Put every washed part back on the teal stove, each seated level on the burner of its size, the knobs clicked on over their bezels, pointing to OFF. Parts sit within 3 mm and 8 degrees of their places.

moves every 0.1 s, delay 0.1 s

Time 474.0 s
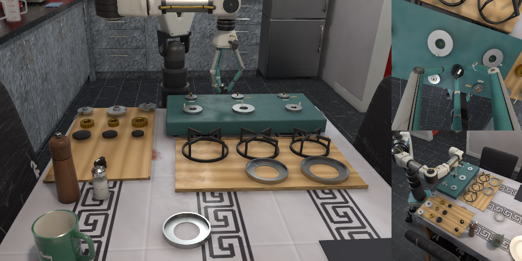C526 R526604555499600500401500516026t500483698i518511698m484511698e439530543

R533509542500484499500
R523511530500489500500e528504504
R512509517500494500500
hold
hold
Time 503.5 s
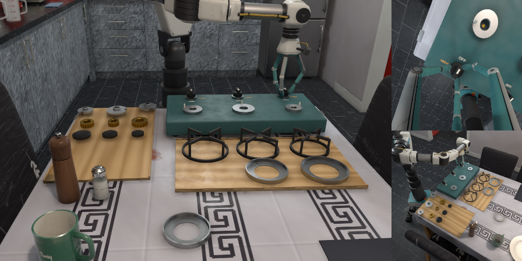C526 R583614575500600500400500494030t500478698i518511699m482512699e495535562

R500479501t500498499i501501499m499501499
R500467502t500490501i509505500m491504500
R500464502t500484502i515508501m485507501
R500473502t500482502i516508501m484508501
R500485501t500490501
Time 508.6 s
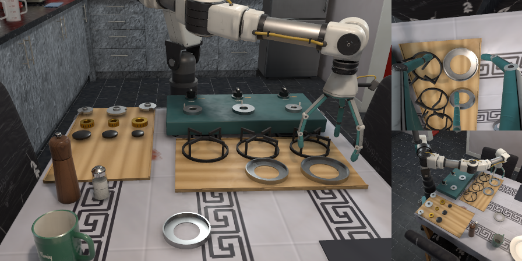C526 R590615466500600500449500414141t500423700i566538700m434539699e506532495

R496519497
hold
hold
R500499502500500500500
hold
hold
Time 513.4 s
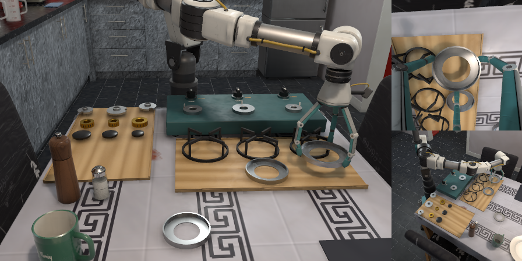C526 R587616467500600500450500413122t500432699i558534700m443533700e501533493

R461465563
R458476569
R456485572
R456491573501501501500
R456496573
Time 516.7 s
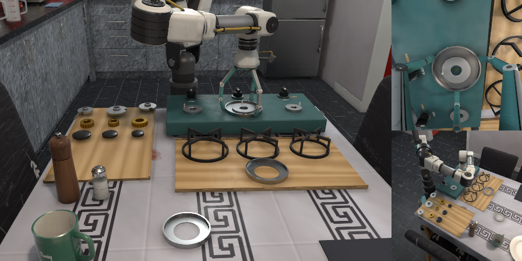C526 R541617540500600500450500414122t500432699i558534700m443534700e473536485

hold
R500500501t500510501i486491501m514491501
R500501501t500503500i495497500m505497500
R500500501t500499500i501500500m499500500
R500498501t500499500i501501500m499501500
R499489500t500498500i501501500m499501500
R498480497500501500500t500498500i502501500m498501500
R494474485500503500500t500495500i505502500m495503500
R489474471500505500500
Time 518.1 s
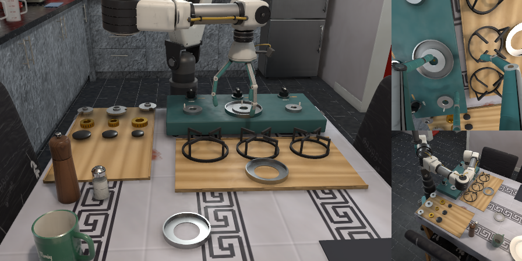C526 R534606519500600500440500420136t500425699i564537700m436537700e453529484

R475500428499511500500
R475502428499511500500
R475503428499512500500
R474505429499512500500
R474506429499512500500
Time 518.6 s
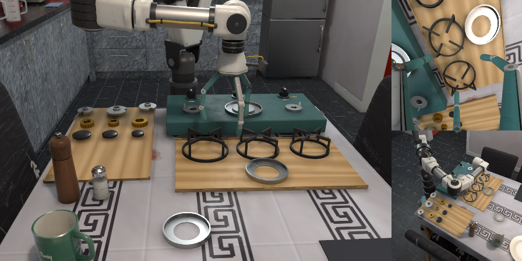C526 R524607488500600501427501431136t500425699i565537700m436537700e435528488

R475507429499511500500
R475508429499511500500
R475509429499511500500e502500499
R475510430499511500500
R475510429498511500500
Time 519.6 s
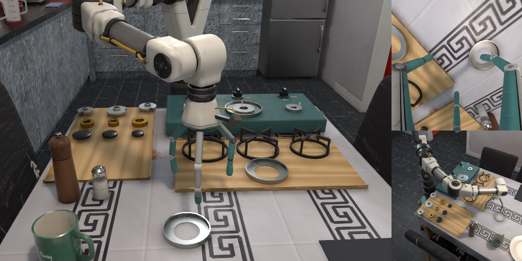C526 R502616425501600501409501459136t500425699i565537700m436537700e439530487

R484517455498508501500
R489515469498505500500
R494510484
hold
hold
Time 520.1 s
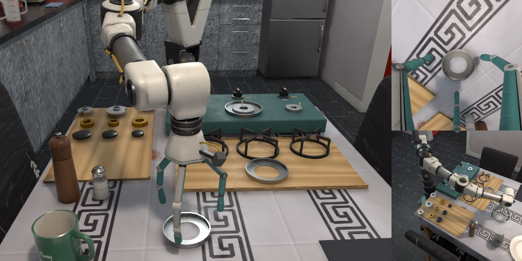C526 R496624405500600501405501470136t500425699i565537699m436537700e455535485

hold
hold
hold
R500498503
R500497504
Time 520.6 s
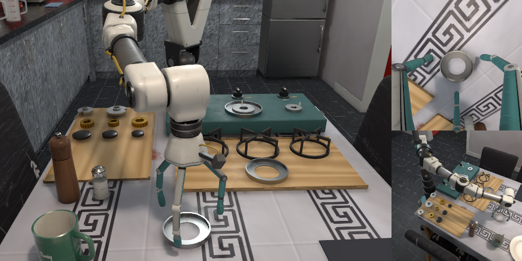C526 R496624405500600500405500469136t500425699i565537699m436537700e456536485

hold
hold
hold
R499504503500502500500t500503500i498499500m502499500
R499510503500503500500t500506500i496498500m504497500
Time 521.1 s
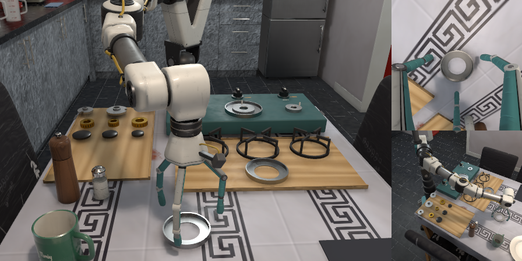C526 R496624405500600500405500470136t500426699i565537699m436537700e455535485

R499515503500503500500i496498500
R500516502t500504500i495497500m504497500
R500513503499501500500t500508501i491495501m509495501
R500509503t500501500i498499500m502499500
Rt500499500
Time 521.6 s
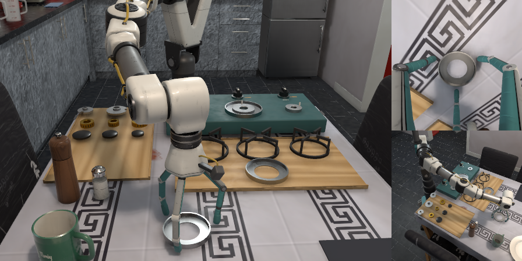C526 R496631405500600500404500473116t500436700i556532700m444532700e457538485

hold
hold
hold
Rt500505500i496497500m504498500
hold
Rt500505500i495497500m505498500
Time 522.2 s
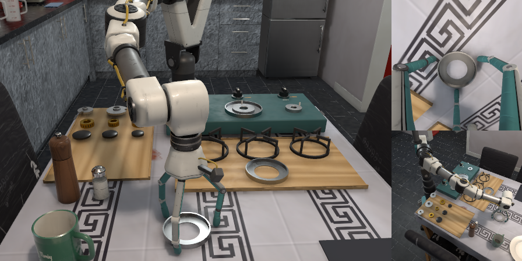C526 R496632405500600500404500473116t500436700i556532699m444532699e457539485

Rt500505500i495498500m505498500
Rt500505500i495498500m504497500
Rt500505500i495498500m504497500
Rt500505500i496497500m504497500
Rt500505500i496497500m505498500
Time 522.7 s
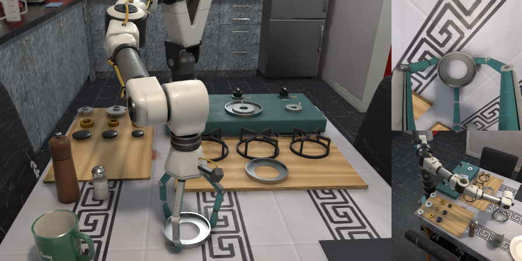C526 R496632405500600500404500473101t500444700i549529699m450528699e457539485

Rt500502500i497498500m503499500
Rt500507500i490494500m510494500
Rt500513499i482490499m517490499
Rt500515499i480488499m519488499
R501494505i480489498m519489498
R505486508
R513477517
R524471530i481488498
R535470543
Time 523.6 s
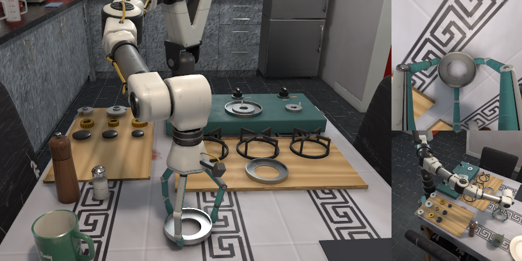C526 R497629407500600499404500473098t500445699i548528700m452528700e454537485

R543471553
R547475558501501500500e492488500
R548478561
R547481563
R547483564
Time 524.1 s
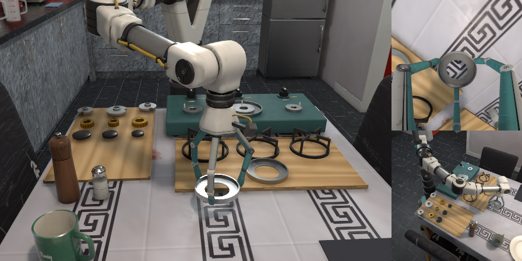C526 R515618428500600499404500473098t500445699i548528700m452528699e446531485

R547485564
R546486565
R546487565
R545488566
R544489566e527499498
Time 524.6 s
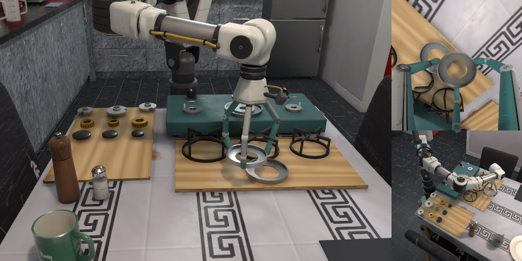C526 R535612455500600499404500474098t500445699i548528700m452528699e451530484

R544490567e532497498
R543490568
R542491569
R540492569
R539492569
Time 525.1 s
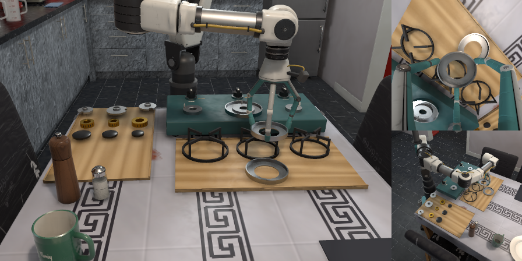C526 R554608484500600499404500474098t500445699i548528700m452528699e465529484

R539494570
R538494570
R537496571
R536497572
R535498570e552501518
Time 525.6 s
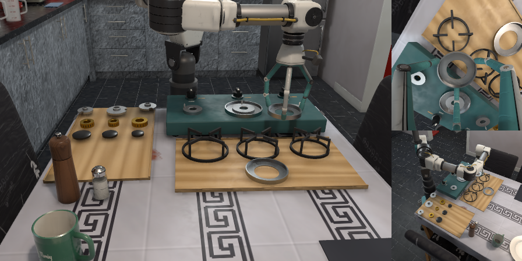C526 R571606513500600500404500474098t500445699i548528700m452528699e486530487

R532500567
R527502557
R520505544
R512505528
R506503515
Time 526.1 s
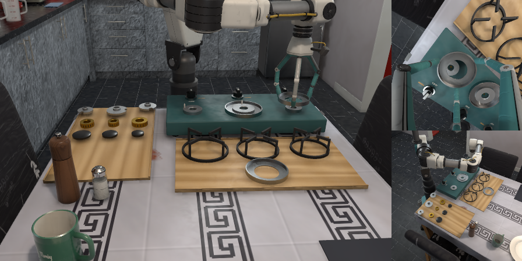C526 R584607540500600500404500474098t500445699i548528700m452528699e507531496

hold
hold
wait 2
Ri480489498m519491498
R499499500
R499500500
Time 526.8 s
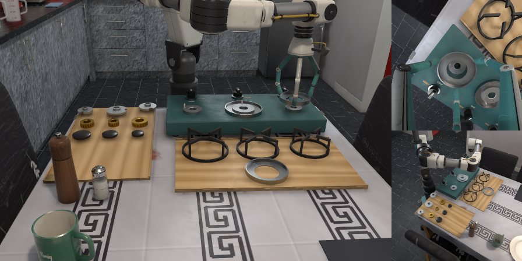C526 R585608543500600500404500474098t500445699i548528700m452528699e509532497

hold
hold
hold
R501502501
R501506501
R501511501
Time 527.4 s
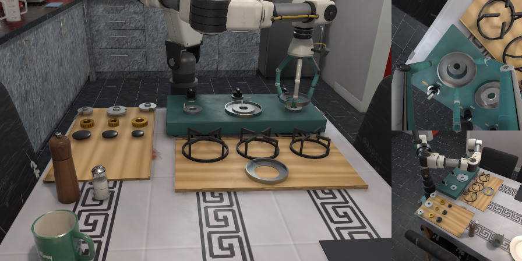C526 R585609543500600500404500474098t500445699i548528700m452528699e509532497

R500515501
R500516501
R500516501
R500512502
R500508502
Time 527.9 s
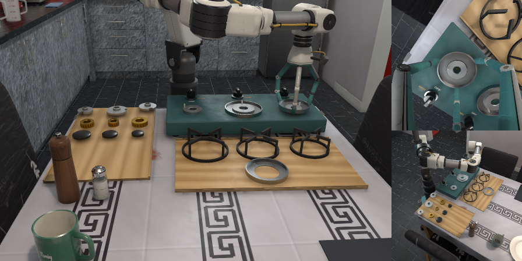C526 R585615543500600500404500474098t500445699i548528700m452528699e509535497

R500504501i480490498m518489498
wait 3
R499500501t500507500i490495500m510495500
Rt500501500i501500500m501500500
Rt500499500m499501500
R500498501t500498500i501501500m499501500
R500489499t500498500i501501500m498501500
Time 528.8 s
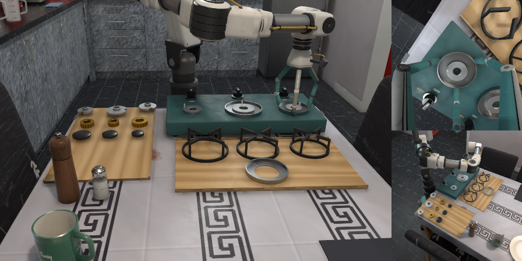C526 R585617543500600500404500474101t500444699i549529699m450528699e509536498

R499479494t500498500i502501500m498501500
R495469478500501500500t500492500i507504500m494504500
R491465460500502500500t500487500i512506500m489506500
R486467442500503500500i509505500m491505500
R482473431i505502500
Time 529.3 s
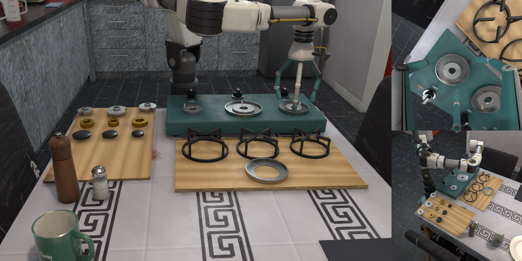C526 R584609536500600500403500475118t500435699i556534700m443533700e505532495

R478480426500503500500
R474486425
R470492426500503500500
R467497427499503501500
R464502429499503501500
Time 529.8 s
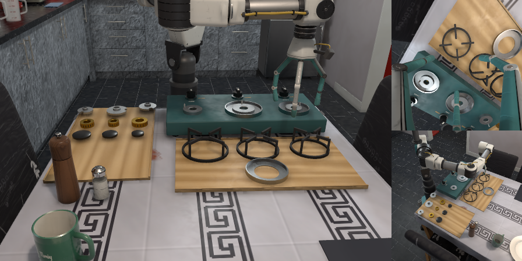C526 R575600505501600501402501478129t500429699i561536700m439535700e487528487

R462508431499503500500e460499493
R459516434
R458524438499502500500
R461534447499502500500
R467542458
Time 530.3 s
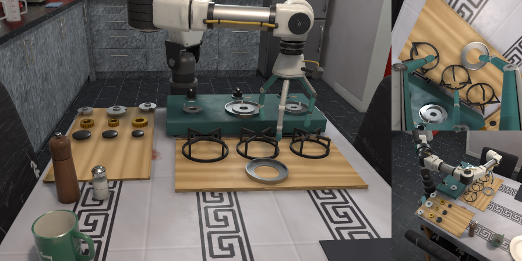C526 R558605474500600500402500482129t500429699i561536700m439535700e469528484

R478541474
R488535487499501500500
R495521496
hold
R500502501
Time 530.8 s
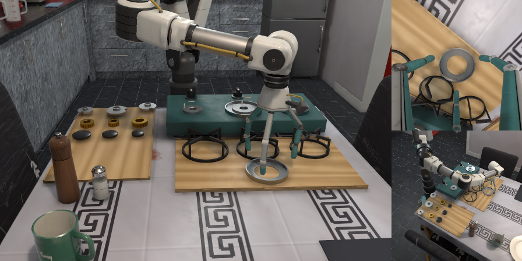C526 R549621462500600500401500484129t500429699i561536700m439535700e464534484

R500499501500500500500
hold
hold
R500504502
R500511502
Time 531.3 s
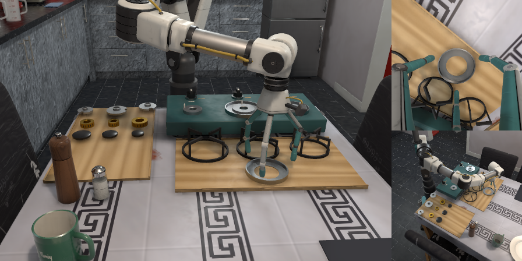C526 R549622462500600500401500484129t500429699i561536700m439535700e464534484

R500516502
R500516502
R500513502
R500509502
R500504501
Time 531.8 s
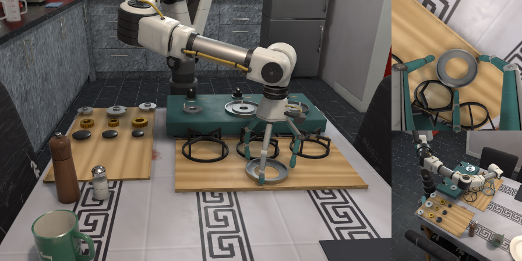C526 R549628462500600500401500484129t500429699i561536700m439535700e464537485

hold
hold
Rt500503500i498498500m502499500
Rt500505500i496497500m504498500
Rt500506500m504498500
Rt500506500i496498500m504498500
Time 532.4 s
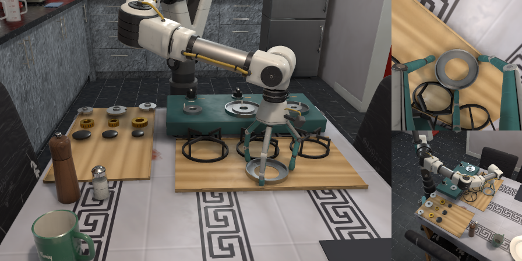C526 R549630462500600500401500484124t500432699i559534700m440534700e465538485

Rt500506500i496498500m504498500
Rt500506500i496498500m504498500
Rt500501500i496497500m504498500
Rt500502500i498499500m502499500
Rt500507500i491495500m509495500
Rt500514500i484491500m516491500
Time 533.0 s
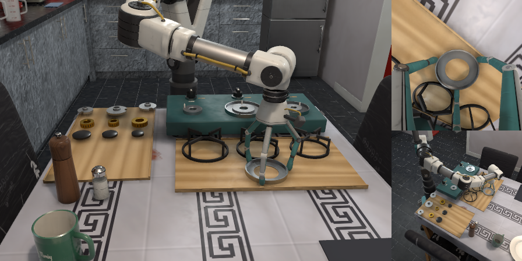C526 R549630462500600500401500484111t500440699i554532699m446532699e465538485

R500497502t500516500i480488500m520488500
R500490502
R500480502
R500465501
R499455501
R499453501
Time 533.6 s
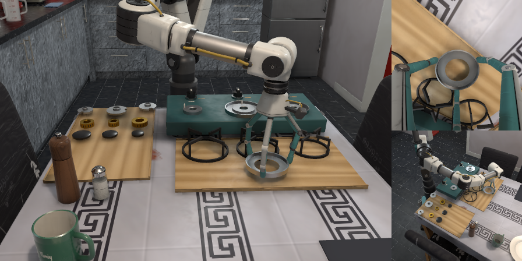C526 R549622462500600500401500484110t500441699i553531700m446531700e464535485

R500458502
R501472502
hold
R500495501
hold
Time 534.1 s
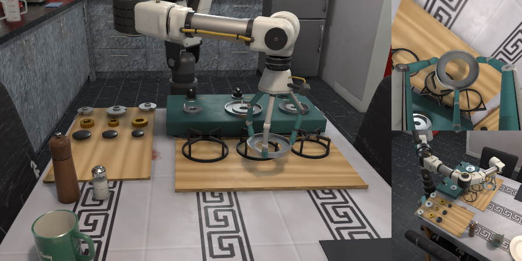C526 R549610462500600500401500484110t500441699i553531700m446531700e462530484

hold
hold
B500503497
B499511489
B499522478
B499534466
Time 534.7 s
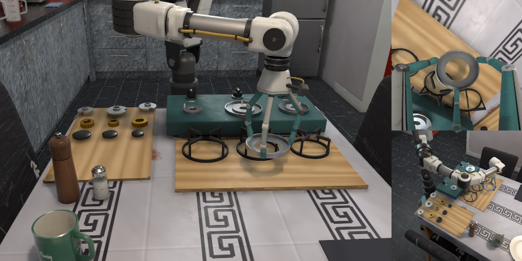C526 R548610462500600500401500486110t500441699i553531700m446531700e462530486

B500545455
B500554446
B500560440
B500563435
B500565433
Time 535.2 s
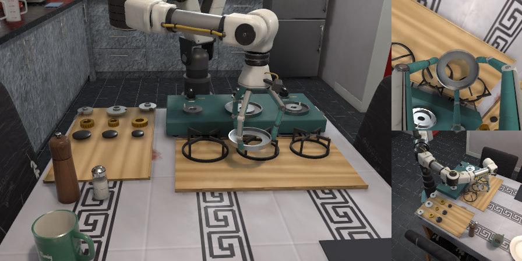C526 R536609473500600500400500503110t500441699i553531700m446531700e456530510

B500565433
B500562436
B500558441
B500551448
B500543456
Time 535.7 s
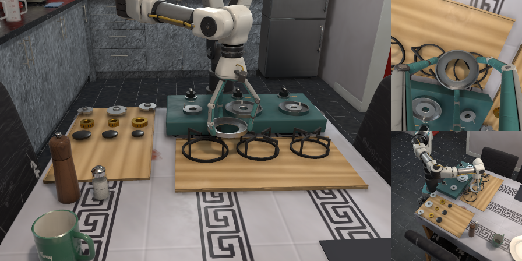C526 R523609490500600500404500527110t500441699i553531700m446531700e453530545

B500532467
B499521478
B500509490
hold
hold
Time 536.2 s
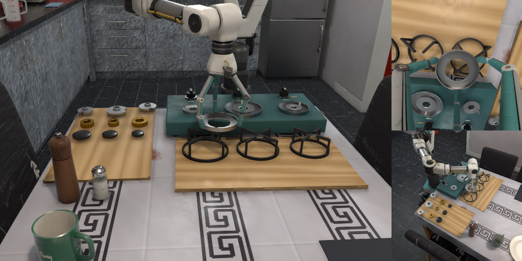C526 R518609498500600500407500537110t500441699i553531700m446531700e454530561

hold
hold
hold
hold
hold
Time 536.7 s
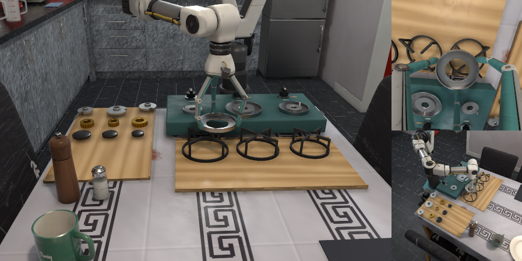C526 R517610498500600500407500537110t500441699i553531700m446531700e454530561

hold
hold
R496497510i481490499
R491495521
R483492536
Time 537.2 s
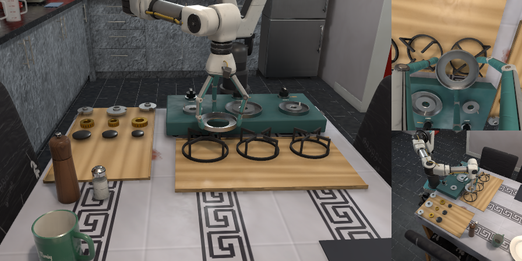C526 R517609499500600500407500537110t500441699i553532700m446531700e454530561

R477490549
R472489560
R469490566
R469492566
R471496561
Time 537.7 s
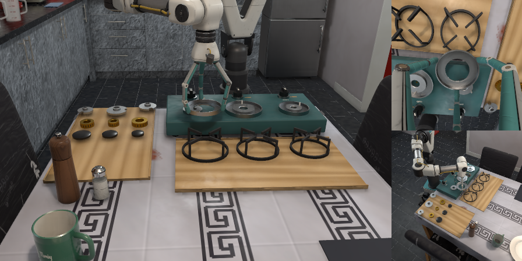C526 R506606521500600499407500537110t500441699i553532700m446531700e437528574

R478503548
R485507534
R493507519
hold
hold
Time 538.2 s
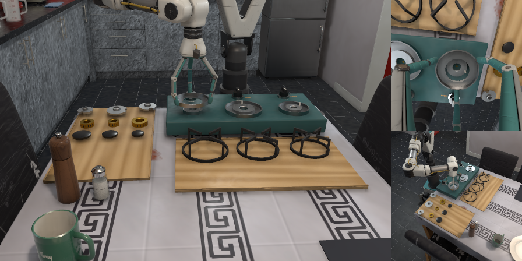C526 R498608538500600499407500537110t500441699i553532700m446531700e425527588

hold
hold
R501502501
R502506500
R502511500
R502514500
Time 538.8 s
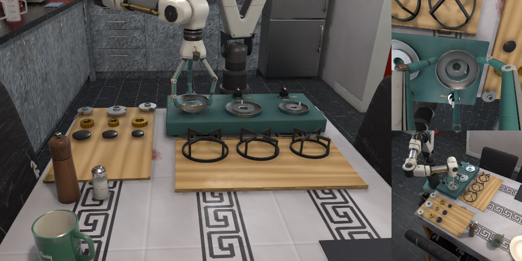C526 R498610538500600500407500537110t500441699i553532700m446531700e425527588

R501515501
R500514501
R500511501i481488499
R501508501
hold
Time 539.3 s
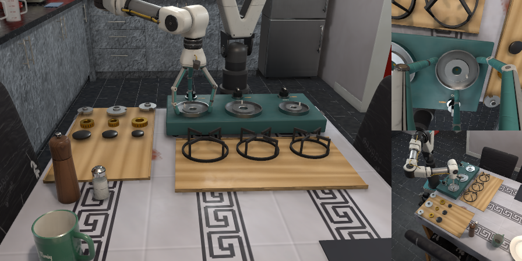C526 R498616538500600500407500537110t500441699i553532700m446531700e425529587

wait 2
R501500501t500511500i486491500m515491500
R501501501t500504500i495497500m505497500
R501500501t500499500i501500500m499500500
R501498501t500499500i501501500m499501500
R500493501t500498500i501501500m499501500
R500487502t500498500i502501500m498501500
R501480502t500493500i505502500m495502500e497492503
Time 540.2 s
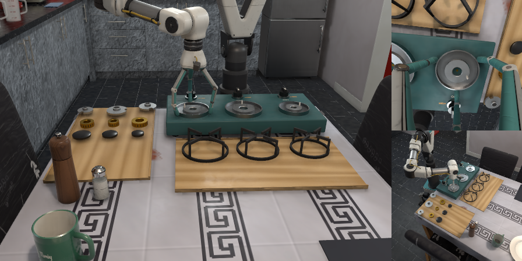C526 R498617538500600500407500537114t500439699i555533699m444533699e425529587

R501477501t500493500m495502500
R501482500i503501500m498501500
hold
hold
hold
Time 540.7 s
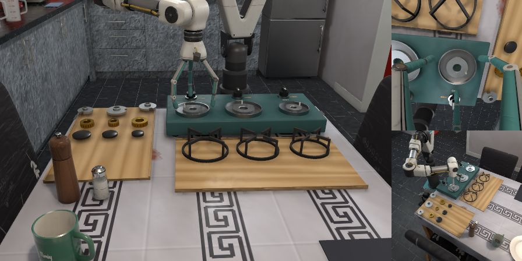C526 R498610538500600500407500537125t500431699i560535699m440535699e425527587

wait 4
R501498502
hold
hold
R501499501
hold
hold
R494494504500503500500t500506500i495497500m505497500
R485490507500507500500t500512500i490494500m510494500
R469489513500513500500t500513500i490494500m511494500
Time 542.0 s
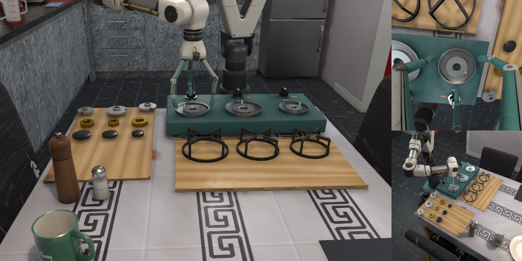C526 R497609538500600500408500539119t500435699i557533699m443533699e425527587

R456493518500518500500t500512500i490494500m511494500
R444497522500523500500t500505500m506497500
R438500524500525500500t500514499i482490499m517490499
R436503525500527500500t500501500i498499500m502499500
R435506524500527500500
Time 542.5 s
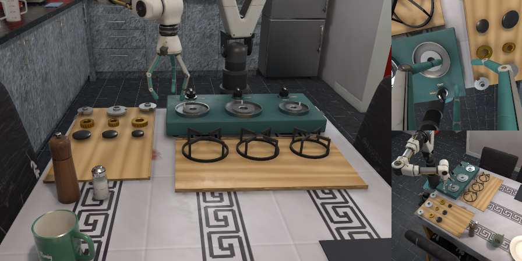C526 R476607546500600500423500564076t500454699i538522699m462522699e414523605

R435508525500527501500e484491558
R435510525500527501500
R436512525500527500500
R437515524500526500500
R441518523500525500500
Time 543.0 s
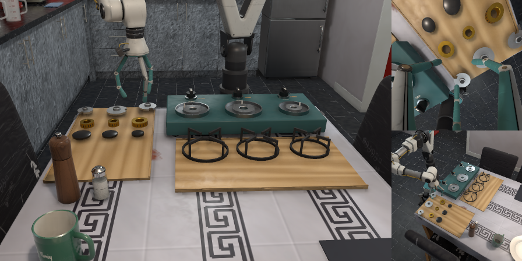C526 R447612556500600500455500589088t500449699i544525699m457525699e407519631

R446520521500522501500
R459521516500517501500
R473520511500511501500
R487514506500506500500
hold
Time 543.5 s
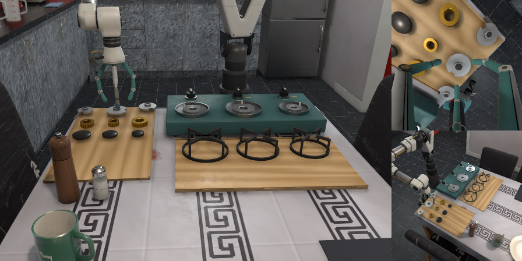C526 R428621563500600500481500598088t500449699i544525699m457525699e406516643

hold
hold
hold
R501504501e500505497
R501509501e500506495
R501513501
